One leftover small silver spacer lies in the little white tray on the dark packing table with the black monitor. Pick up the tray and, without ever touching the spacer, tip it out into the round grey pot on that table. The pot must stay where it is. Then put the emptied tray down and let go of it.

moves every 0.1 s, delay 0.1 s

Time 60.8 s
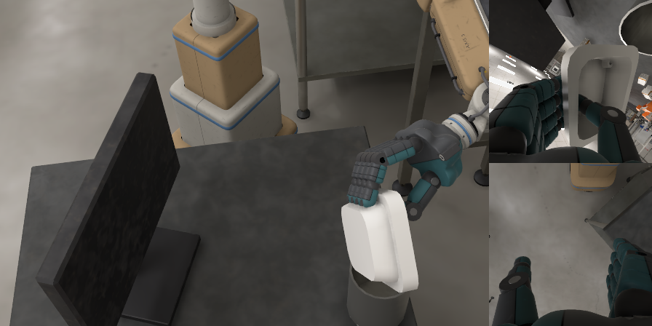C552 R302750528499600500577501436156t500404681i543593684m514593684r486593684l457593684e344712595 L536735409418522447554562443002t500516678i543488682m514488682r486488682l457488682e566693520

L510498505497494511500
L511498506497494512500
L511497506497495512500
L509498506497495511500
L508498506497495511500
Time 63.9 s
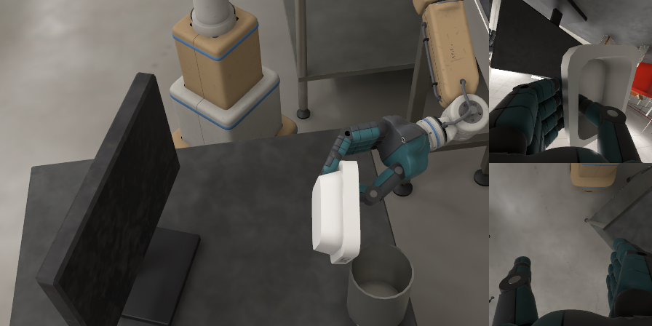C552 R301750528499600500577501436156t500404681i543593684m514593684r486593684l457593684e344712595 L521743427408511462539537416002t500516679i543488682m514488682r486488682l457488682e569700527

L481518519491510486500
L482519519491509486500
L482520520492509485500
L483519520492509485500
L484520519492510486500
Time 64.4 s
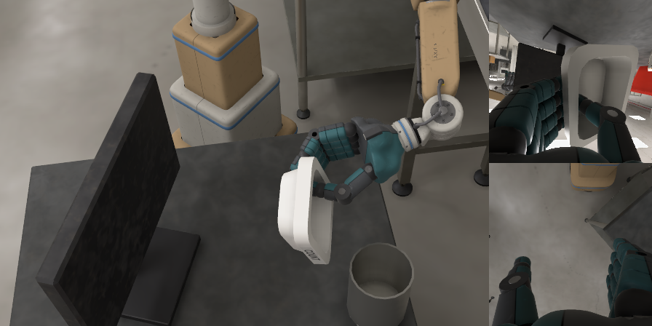C552 R301750528499600500577501436156t500404681i543593684m514593684r486593684l457593684e344712595 L511755436408531475530515406002t500516679i543488682m514488682r486488682l457488682e570698528

L485521519491510486500
L485520519491509486500
L486520520491509486500
L487520521491510487500
L488520522491510487500
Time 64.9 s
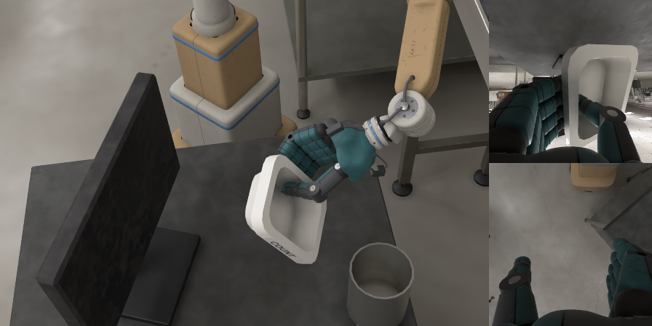C552 R301750528499600500577501436156t500404681i543593684m514593684r486593684l457593684e344712595 L502768445416551484514494401002t500516679i543488682m514488682r486488682l457488682e572696529

L488520522491510487500
L489520522490510487500
L491519522490509487500
L492518524490510487500
L492518524489510488500
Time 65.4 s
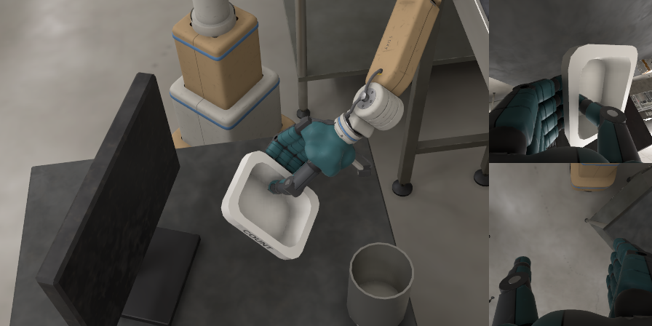C552 R301750528499600500577501436156t500404681i543593684m514593684r486593684l457593684e344712594 L496781456428568489493476403002t500516679i543488682m514488682r486488682l457488682e573697532

L493518525489510489500
L494517526489510489500
L496516526489510489500
L497516527489510490500
L496515526489510491500
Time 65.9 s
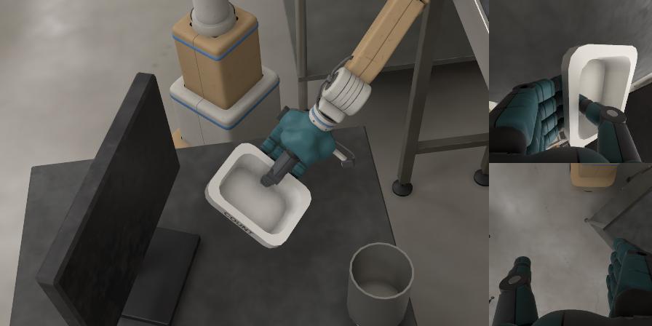C552 R301750528499600500577501436156t500404681i543593684m514593684r486593684l457593684e344712594 L492792468441580486468462413002t500516679i543488682m514488682r486488682l457488682e575701538

L496514527489510491500
L496513527489510491500
L496512528489510491500
L494512528489509491500
L492511527490508492500
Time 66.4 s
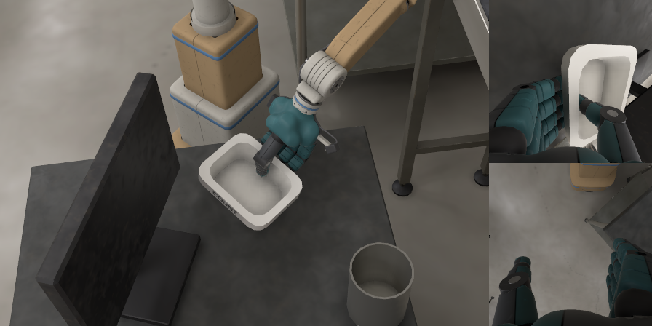C552 R301750528499600500577501436156t500404681i543593684m514593684r486593684l457593684e344712594 L490801482453586479446453430002t500516679i543488682m514488682r486488682l457488682e575711550

L491510526491508493500
L491507524492507494500
L492507519493505496500
L494510512496503497500
L497513507498501499500
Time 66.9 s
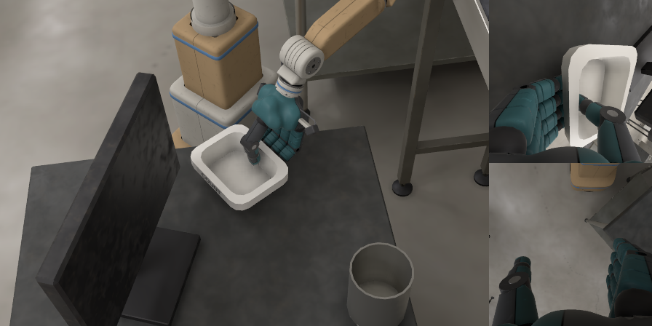C552 R301750528499600500577501436156t500404681i543593684m514593684r486593684l457593684e344712594 L485807494461587471432451446002t500516679i543488682m514488682r486488682l457488682e570726568

L499512502
L501509501
hold
hold
L500499501500500500500
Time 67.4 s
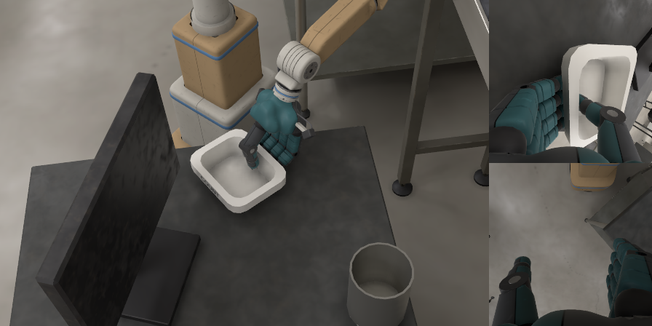C552 R302750528499600500577501436156t500404681i543593684m514593684r486593684l457593684e344712594 L484812495461587470431451447002t500516679i543489682m514489682r486489682l457489682e565732573

hold
hold
L500500501t500492497i500504499m500504499r500504499l500504499
Lt500499500i500501500m500501500r500501500l500501500
Lt500501500i500499500m500499500r500499500l500499500
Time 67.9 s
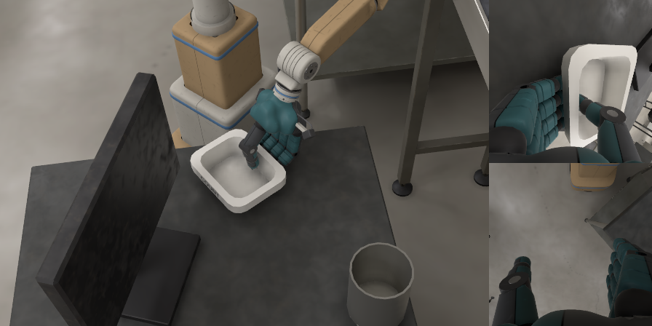C552 R301750528499600500577501436156t500404681i543593684m514593684r486593684l457593684e344712594 L484812495461587470431451447002t500516679i543489682m514489682r486489682l457489682e565732573

Lt500501500i500498500m500498500r500498500l500498500
Lt500501499i500497500m500497500r500497500l500497500
Lt500502499i500497500m500497500r500497500l500497500
Lt500509500i500490501m500490501r500490501l500490501
L501498502t500518501i500485501m500485501r500485501l500485501
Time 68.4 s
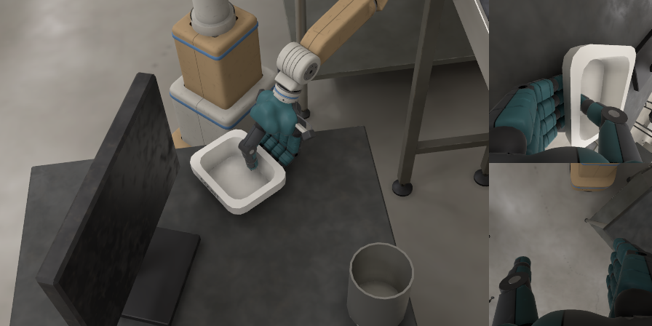C552 R301750528499600500577501436156t500404681i543593684m514593684r486593684l457593684e344712594 L484813495461587470431451447008t500519679i543485682m514485682r486485682l457485682e565732573

Li500483501m500483501r500483501l500483501
Lt500512501r500489501l500488501
Lr500489501l500487501
Lm500493501r500490501l500488501
Li500494501m500492501r500489501l500488501
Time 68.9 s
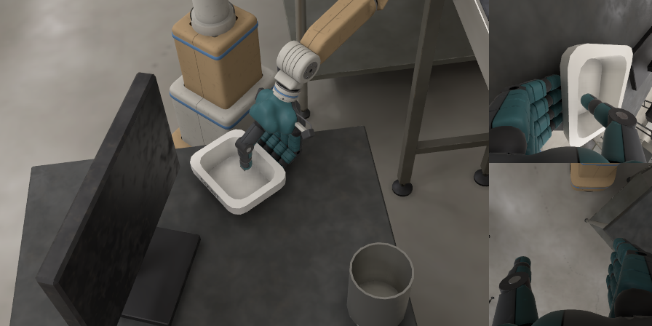C552 R301750528499600500577501436156t500404681i543593684m514593684r486593684l457593684e344712594 L484812495460587470431450447037t500535680i543472682m514472682r486472682l457472682e566732572

Li500494502m500492502r500489502l500488502
L505500504i500494502m500492502r500489502l500488502
L508494506i500494502l500488502
L511486508m500494502r500491502
L513475510i500501500m500499501r500495501
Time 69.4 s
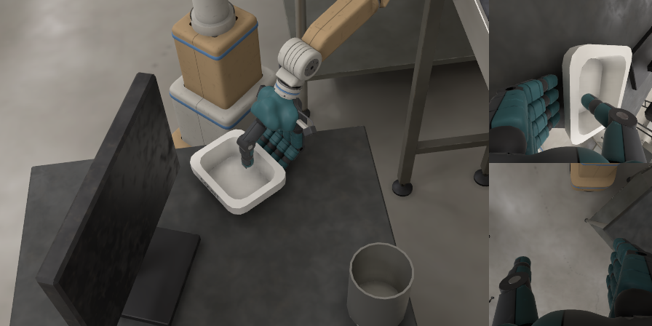C552 R302750528499600500577501436156t500404681i543593684m514593684r486593684l457593684e344712594 L486810496461587470431451447047t500536680i543463684m514463684r486463684l457463684e567730572

L513467516m500503500r500502500l500502500
L510463523501501501500i500505499m500505499r500504499l500504499
L505464529503502502500r500505499l500505499
R500499502 L501469533505503502500
L498476531506503501500
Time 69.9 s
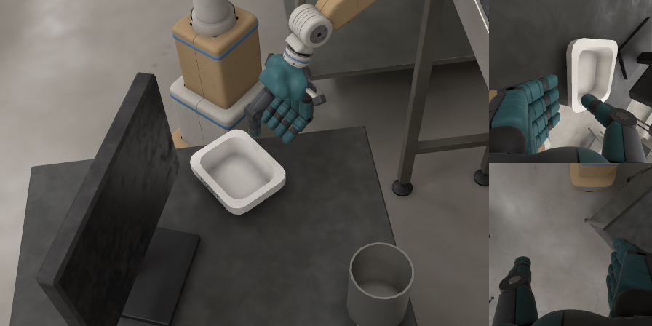C552 R302750528499600500577501436156t500404681i543593684m514593684r486593684l457593684e344712594 L490793507459587473431451447044t500536680i543466684m514466684r486466684l457466684e581705564

L498483525505502501500
L498490517504501501500
L499495509
hold
hold
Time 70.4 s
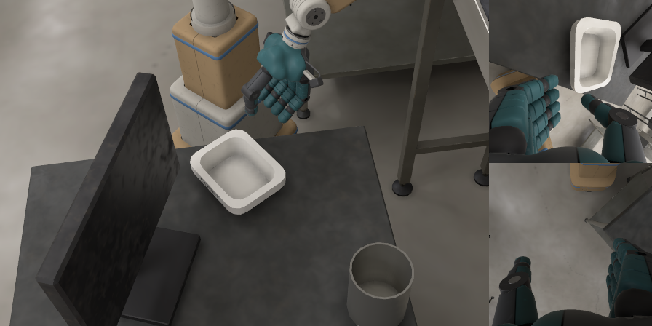C552 R302750528499600500577501436156t500404681i543593684m514593684r486593684l457593684e344712594 L489787516457588480430454445044t500536680i543466683m514466683r486466683l457466683e585690558

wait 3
L500498500
L501498498
hold
hold
L500498502
